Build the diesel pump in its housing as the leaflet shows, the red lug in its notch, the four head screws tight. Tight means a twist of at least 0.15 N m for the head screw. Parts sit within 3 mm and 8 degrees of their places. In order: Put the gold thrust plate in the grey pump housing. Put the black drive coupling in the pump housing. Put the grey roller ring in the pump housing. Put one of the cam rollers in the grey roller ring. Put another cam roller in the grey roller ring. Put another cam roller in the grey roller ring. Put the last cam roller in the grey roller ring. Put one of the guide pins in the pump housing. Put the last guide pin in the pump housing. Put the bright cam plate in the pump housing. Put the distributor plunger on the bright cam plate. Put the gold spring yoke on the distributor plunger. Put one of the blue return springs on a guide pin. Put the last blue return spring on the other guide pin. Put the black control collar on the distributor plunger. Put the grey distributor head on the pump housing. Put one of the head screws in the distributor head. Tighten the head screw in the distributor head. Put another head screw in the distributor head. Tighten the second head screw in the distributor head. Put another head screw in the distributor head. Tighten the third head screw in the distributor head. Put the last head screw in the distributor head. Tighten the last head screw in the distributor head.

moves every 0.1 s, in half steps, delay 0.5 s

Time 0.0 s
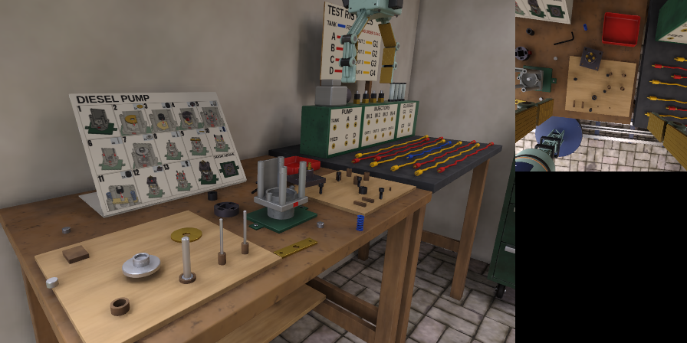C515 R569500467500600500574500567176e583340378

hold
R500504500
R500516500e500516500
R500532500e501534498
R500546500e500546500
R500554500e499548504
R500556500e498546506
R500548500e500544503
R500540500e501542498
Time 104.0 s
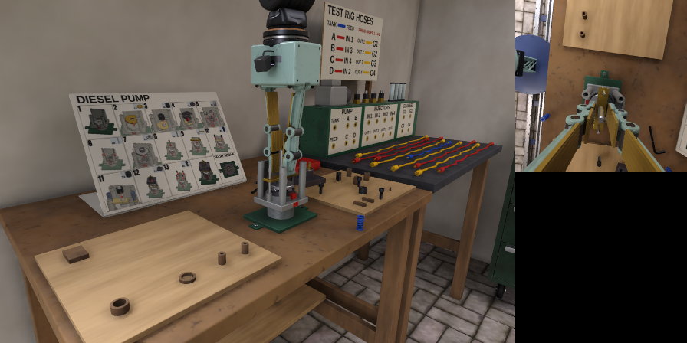C515 R511542420500600501431500573026e553364362

R598522462
R605544460
R604552459
R593566463500500497500
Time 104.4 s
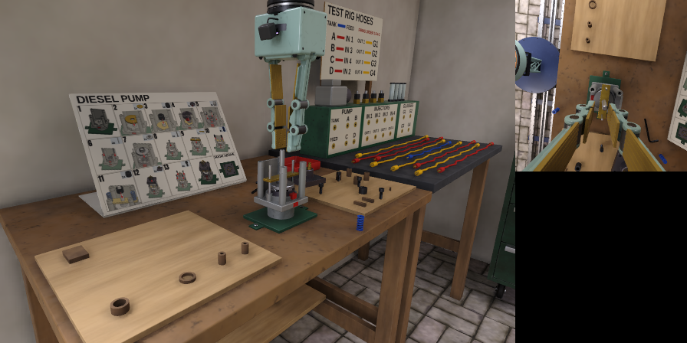C515 R514528419500600500431500573031e560359353

R582572468500500497503
R558576478
R536572484499500494495
R516556492
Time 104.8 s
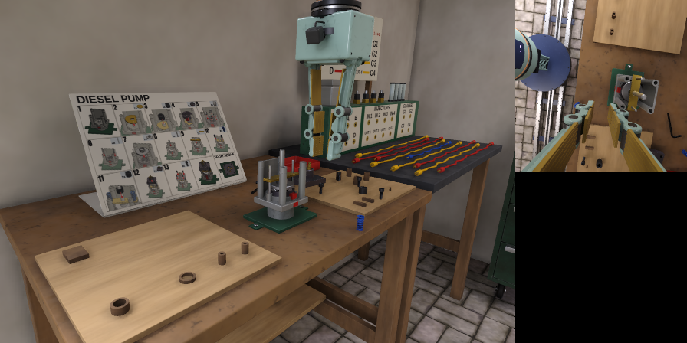C515 R535533412499600500431499573031e570355348

R505536496
R501516498
R500506500
hold
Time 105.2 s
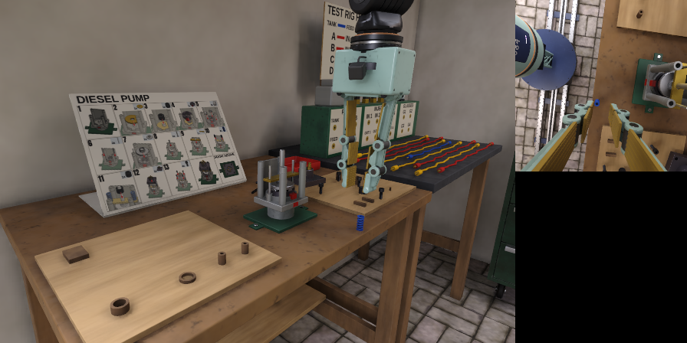C515 R550548406498600500431498573034e573357355

hold
hold
hold
R500514500
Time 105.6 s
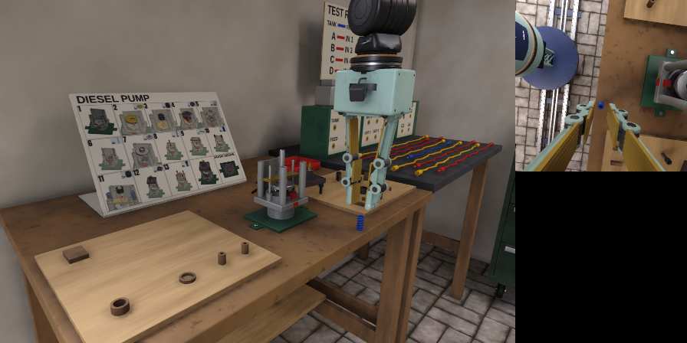C515 R551555405500600500431500573028e569361364

R500526500
R500534500
R501530498
R500526500
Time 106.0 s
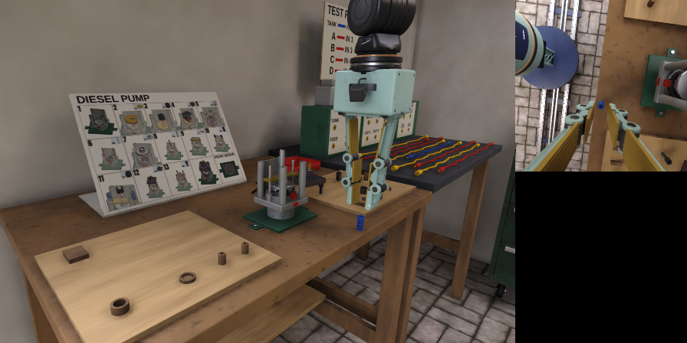C515 R551555405500600500431500573028e569361364

R500518500
hold
R500502500
hold
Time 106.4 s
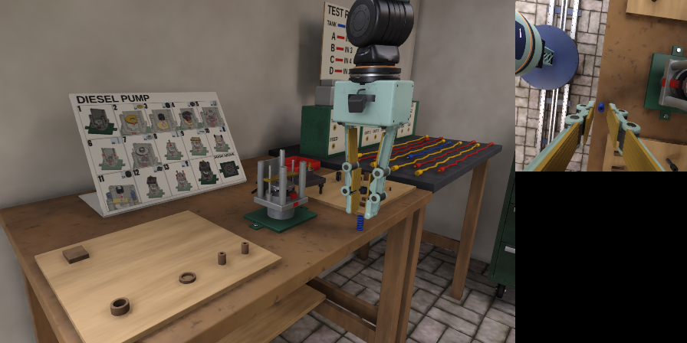C515 R551560405500600499431501573028e567364369

R500500500500500500480
hold
hold
hold
hold
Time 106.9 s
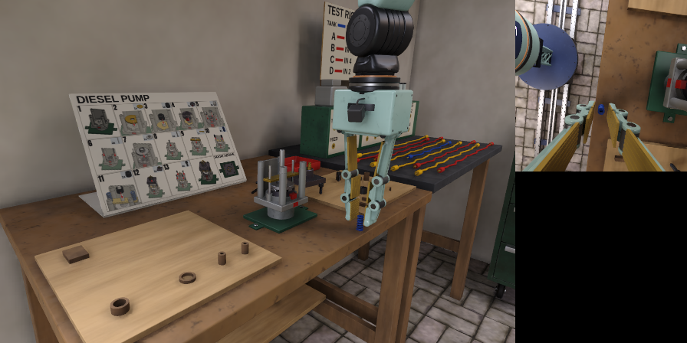C515 R551563405500600500431500573028e565366373

hold
hold
hold
R500480500
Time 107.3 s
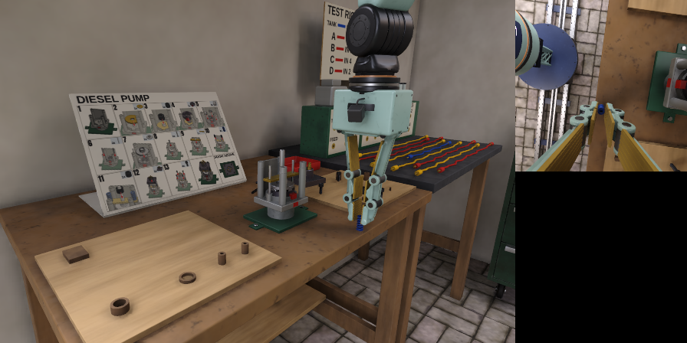C515 R551563405500600500431500573013e565366373

R499456502
R486422509
R466400523
R443394535
R423404548
R408420559
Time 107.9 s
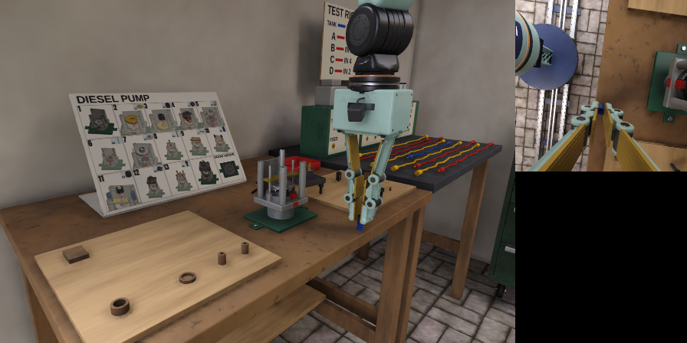C515 R551563405500600500431500573012e566365371

R403432563
R406458563
R417480554
R446508537
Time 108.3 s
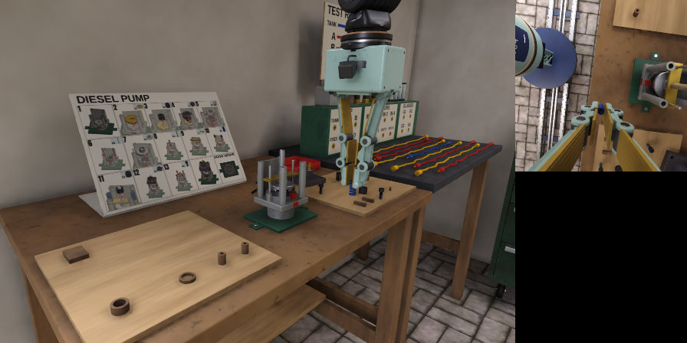C515 R545543409500600501431500573012e571357354

R473522520
R490520507
hold
hold
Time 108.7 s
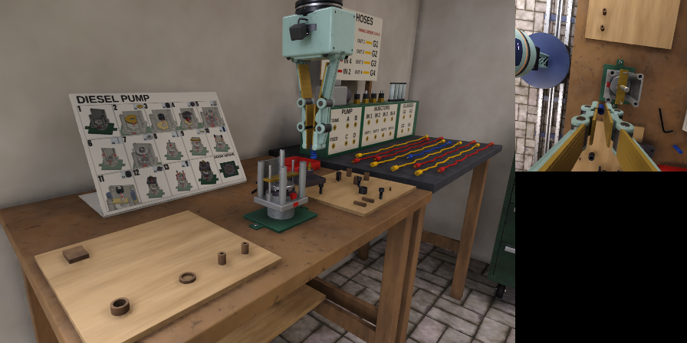C515 R525528422502600499431502573012e565358353

hold
hold
R502502501
R502506501
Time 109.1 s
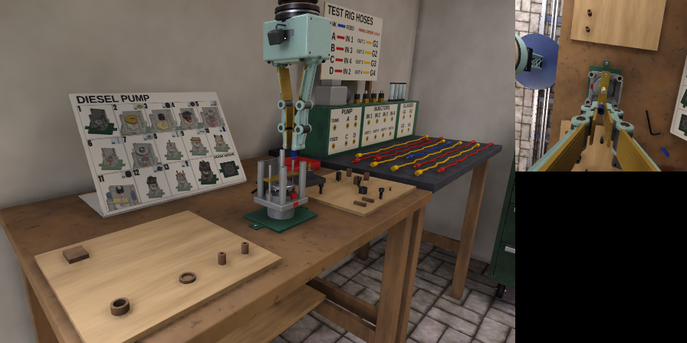C515 R518530427501600499431502572012e560361358

R500508500
R500510500
R501510498
R500510500
R500510500
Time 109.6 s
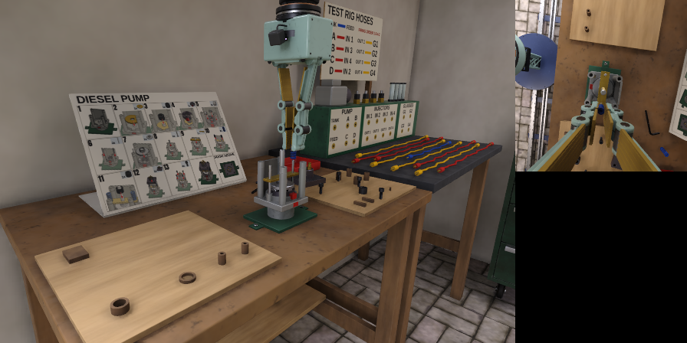C515 R518531427500600500431500573012e561361358

R500510500
R501510498
R500510500502500501500
R500510500
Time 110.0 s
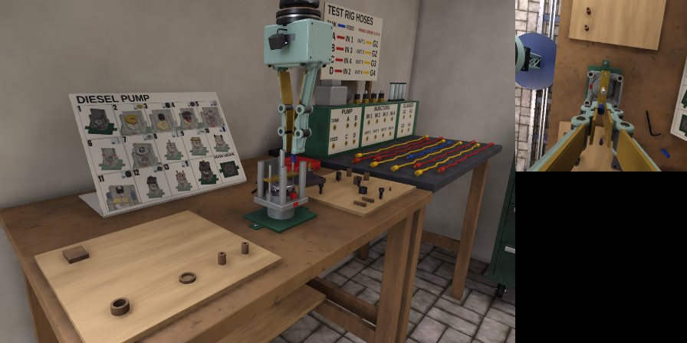C515 R518533427500600500431500573012e560361359

R500510500
R500510500
R500510500
R500508500
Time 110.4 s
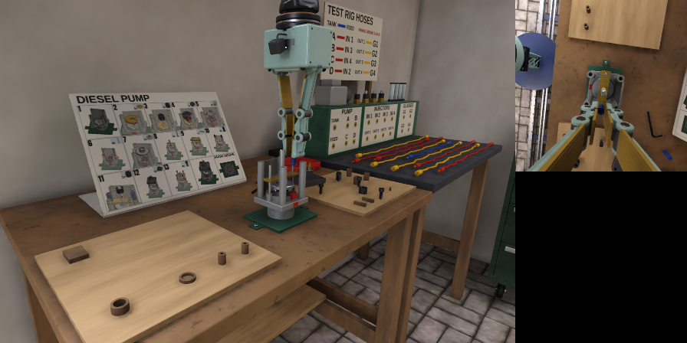C515 R518535427500600500431500573012e559362360

R500508500
hold
hold
hold
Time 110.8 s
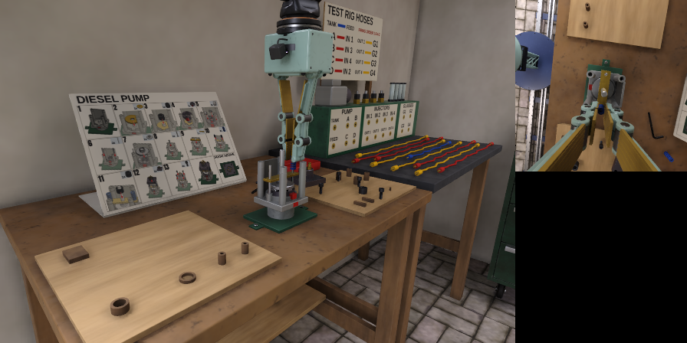C515 R518537427500600500431500573012e559363362

hold
R500500500500500500514
R500500500500500500505
hold
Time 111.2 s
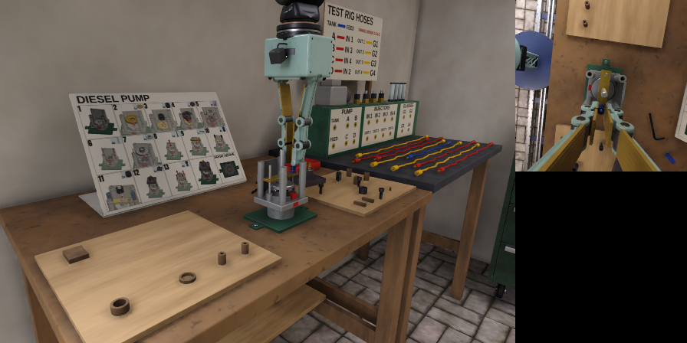C515 R518539427500600500431500573012e558363363

hold
hold
hold
R500498500
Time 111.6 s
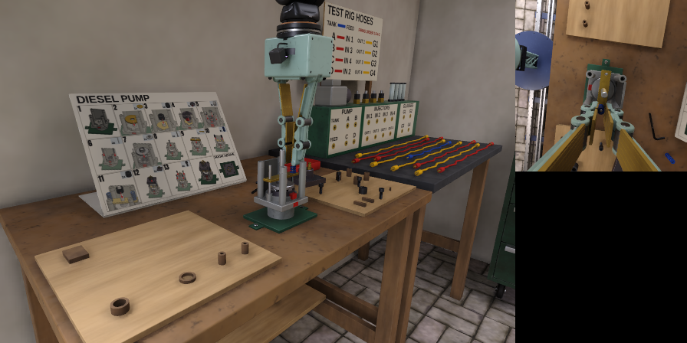C515 R518539427500600500431500573013e558363362

R500482500
R498466506500500500511
R491466543
R482482586
R477502617
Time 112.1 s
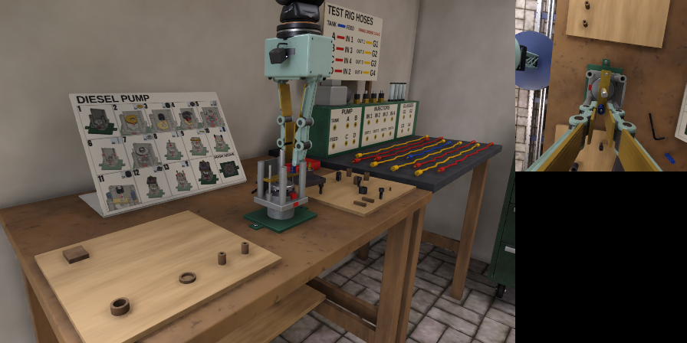C515 R518539427500600500431500573017e558363362

R476512626
R477520631
R476526628
R476530628
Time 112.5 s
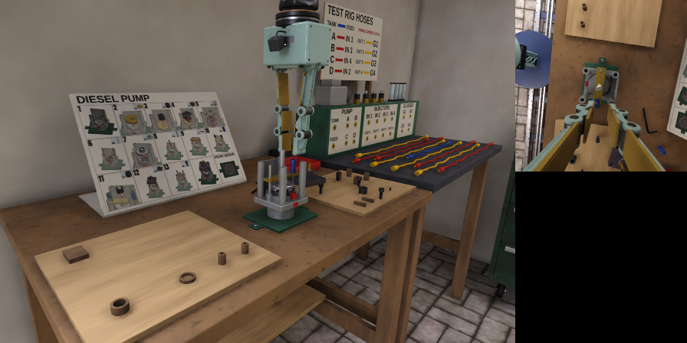C515 R517532433499600501431499573028e560362361

R476536628
R477544624
R479550618
R480556599
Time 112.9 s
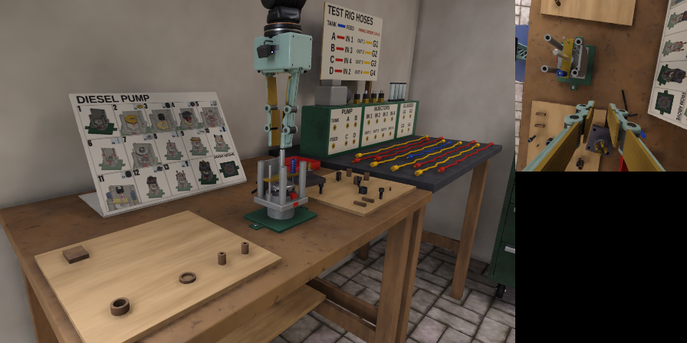C515 R512535459500600498431501573028e554372378

R485558576
R492552546
R496540522
R500520507
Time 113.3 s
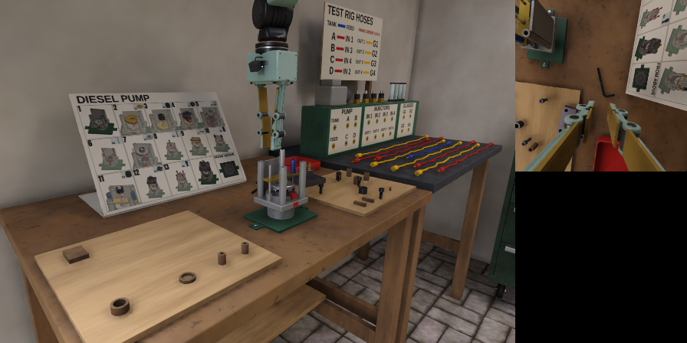C515 R507542485500600498431502573028e549387398

hold
hold
hold
R500516500
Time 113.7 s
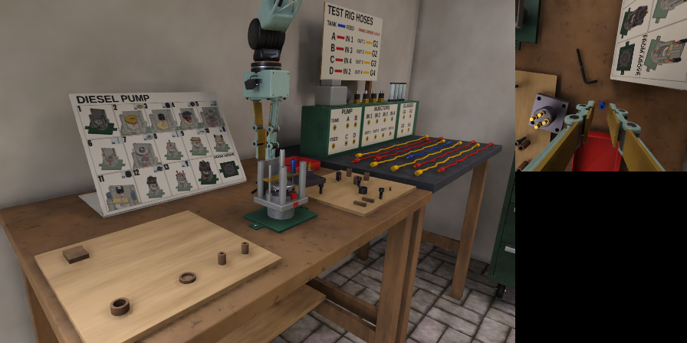C515 R504553499500600498431502573028e545401412

R501528498
R500536500
R500532500
R500524500
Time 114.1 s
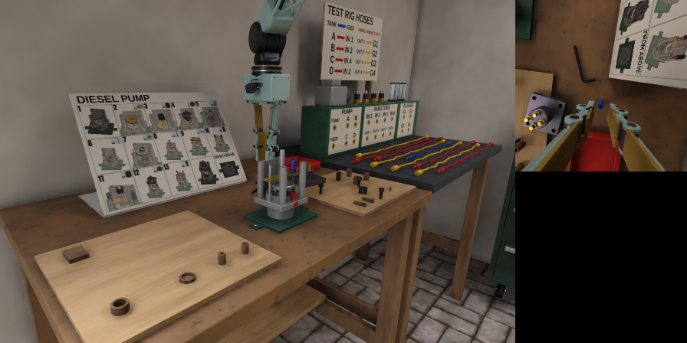C515 R504555499500600500431500573028e545401412

R500518500
R500508500
hold
hold
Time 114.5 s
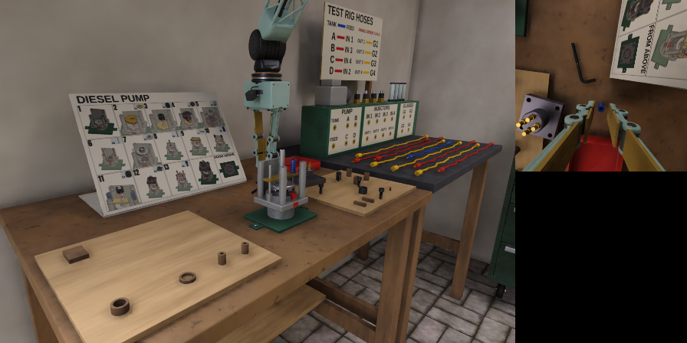C515 R504560499500600500431500573028e544403414

R500500500500500500479
hold
hold
hold
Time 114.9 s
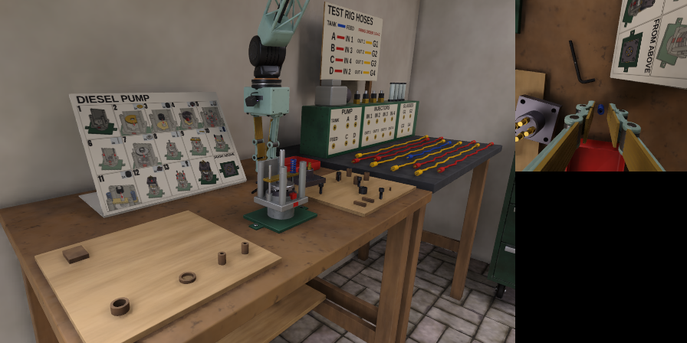C515 R504564499500600500431500573028e543405415

hold
hold
hold
hold
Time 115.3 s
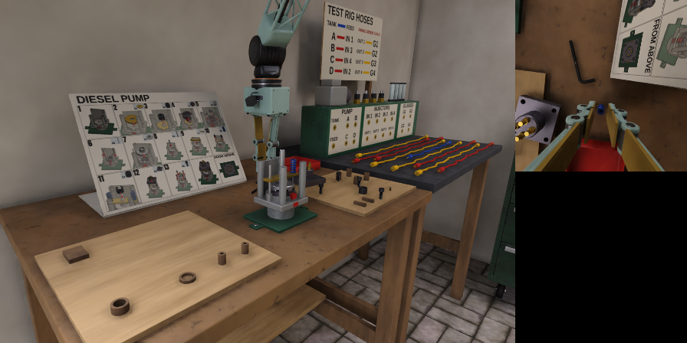C515 R504563499500600500431500573019e543405415

R500480500
R501458496
R500428473
R500414446
R500412414
R500424394
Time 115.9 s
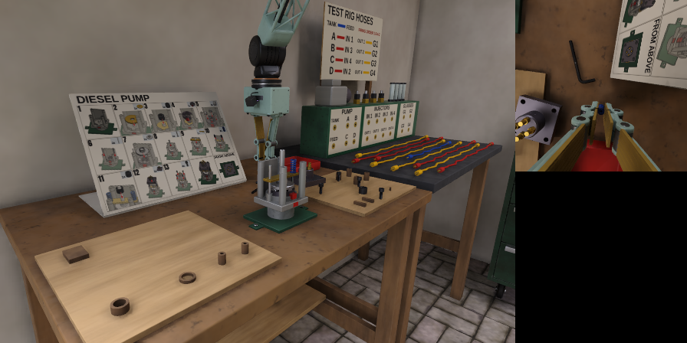C515 R504563499500600500431500573012e543405415

R498438383
R500444377
R500454374
R499460371
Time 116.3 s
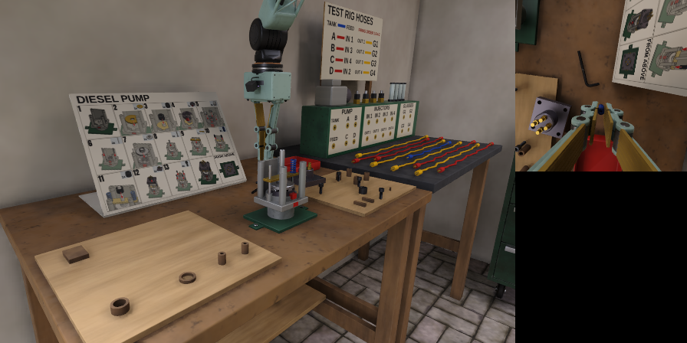C515 R505550494499600501431498573012e546395407

R499466371
R500470370
R501476368
R500484370
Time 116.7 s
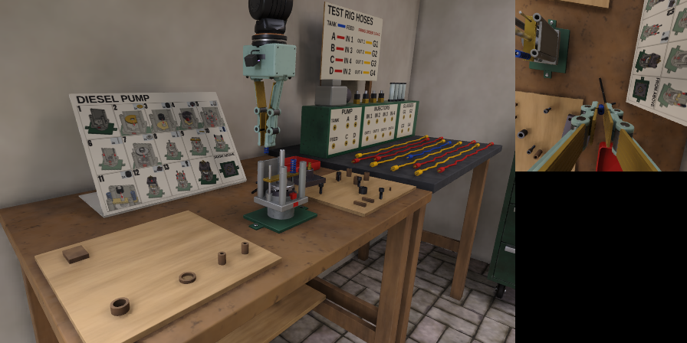C515 R504536470499600503431497573012e550378386

R500496384
R500508404
R499520440
R498524472
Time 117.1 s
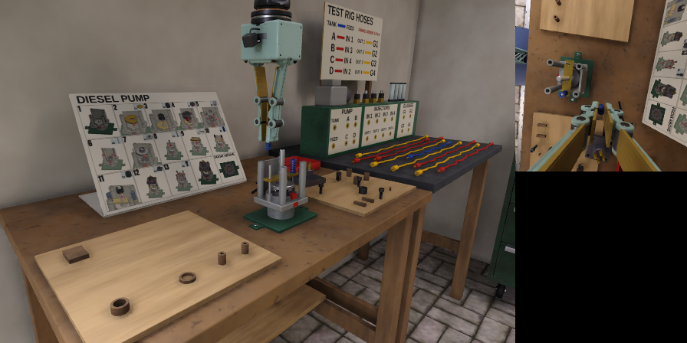C515 R504528442499600503431497573012e554366366

R499518492
hold
hold
R500502500
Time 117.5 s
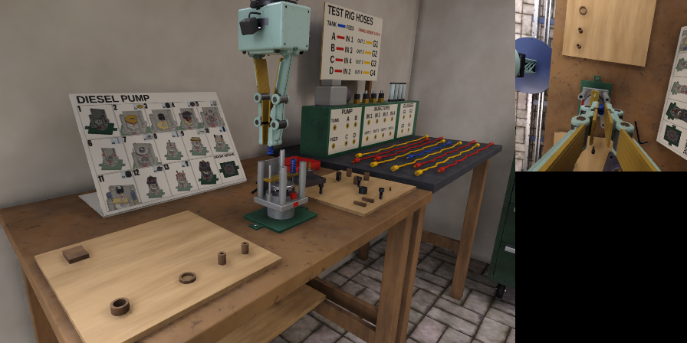C515 R505527418500600503431498573012e557359350

R500504500
R498506499
R498508499
R500510500
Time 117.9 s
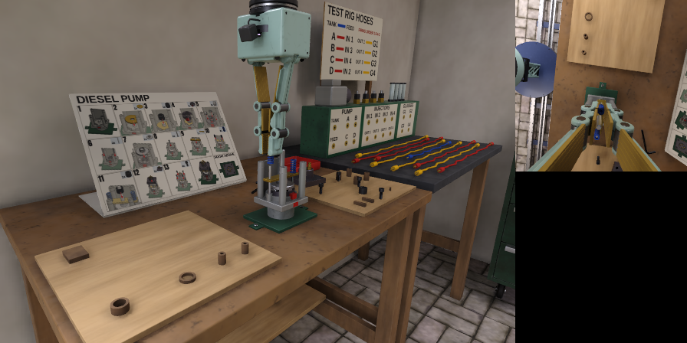C515 R504530414500600500431500573012e556360351

R500510500
R500510500
R500510500
R500510500
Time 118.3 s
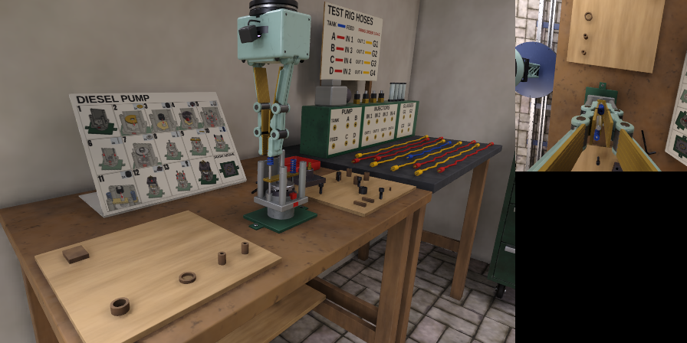C515 R504531414500600500431500573012e555360352

R501508498
R501508498
R500510500
R500512500
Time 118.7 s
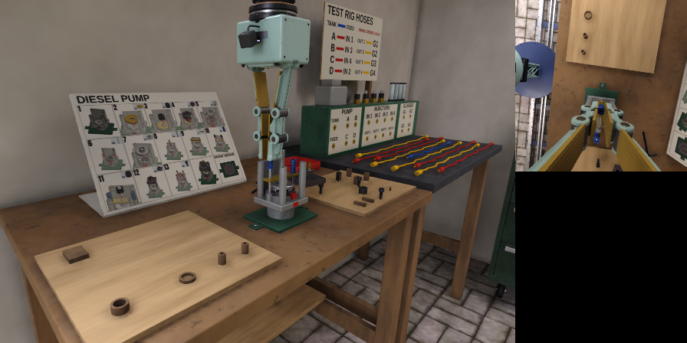C515 R504533414500600500431500573012e554361353

R500510500
R500510500
R500510500
R500510500
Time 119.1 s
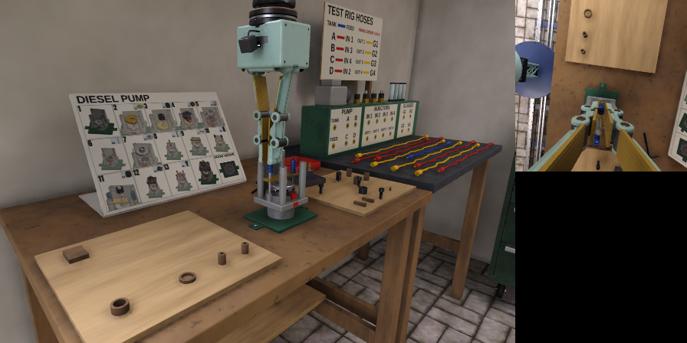C515 R504535414500600500431500573012e553361354

hold
hold
hold
hold
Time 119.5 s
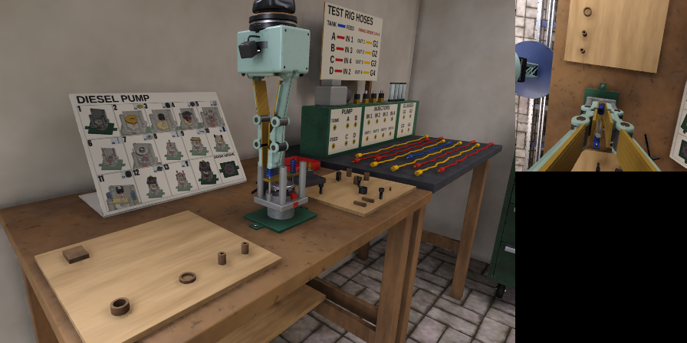C515 R504537414500600500431500573012e552362355

R500500500500500500514
R500500500500500500505
hold
hold
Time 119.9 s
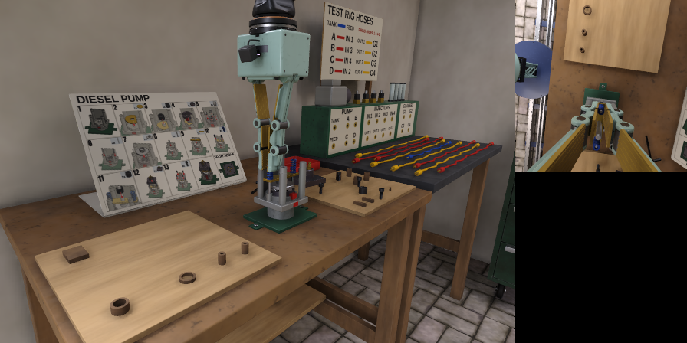C515 R504539414500600500431500573012e551362356

hold
hold
R500492500
R500474500
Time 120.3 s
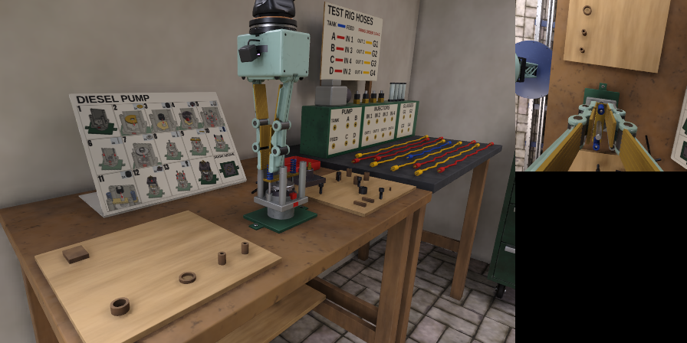C515 R504539414500600500431500573025e551362356

R506450505500500500519
R519432514
R545438530
R577468551
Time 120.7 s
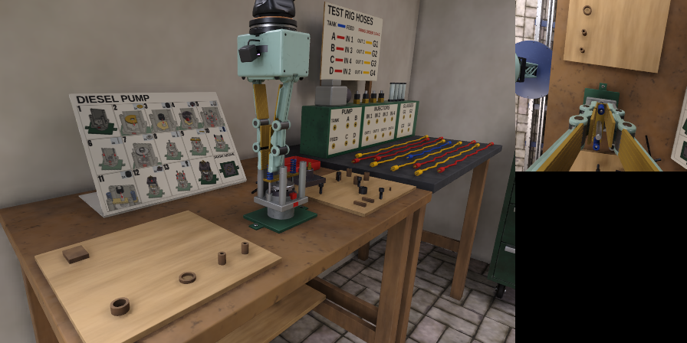C515 R504539414500600500431500573017e551362356

R601502568
R609520574
R609528574
R608534573
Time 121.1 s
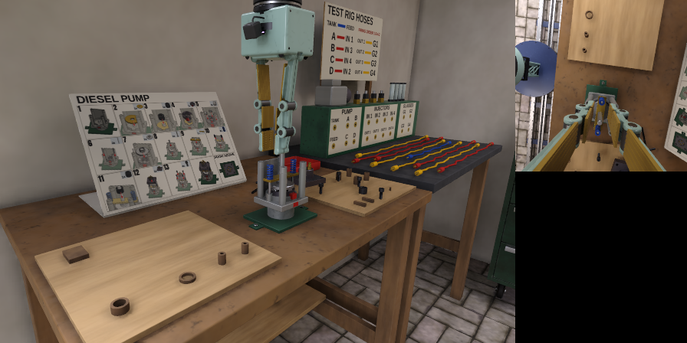C515 R507527416499600501431499573036e557359351

R609540571
R606548569
R604554568
R598564566
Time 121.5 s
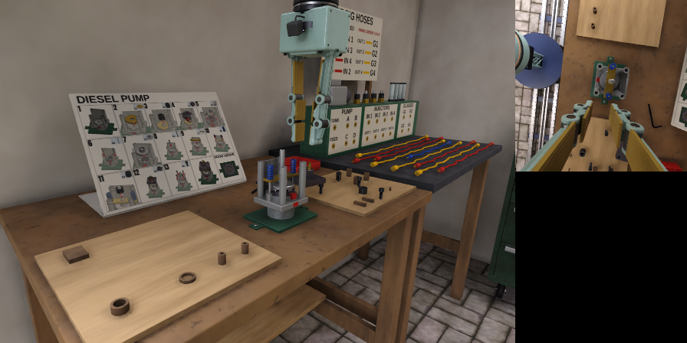C515 R528527430498600499431499572036e567358355

R588568559
R571572546
R548566529
R526552516
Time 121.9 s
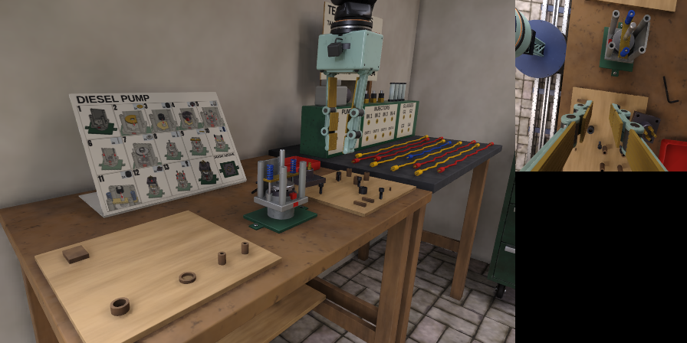C515 R550536444497600498431499573036e574363369

R509532504
R502514501
hold
hold
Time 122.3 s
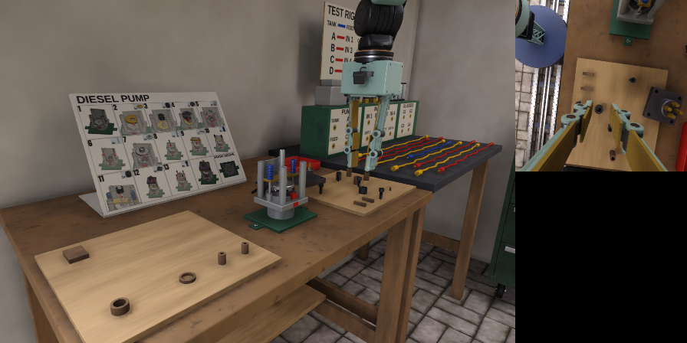C515 R566548455498600498431500573036e580370385

R500514500
R502528501
R502536501
R502532501
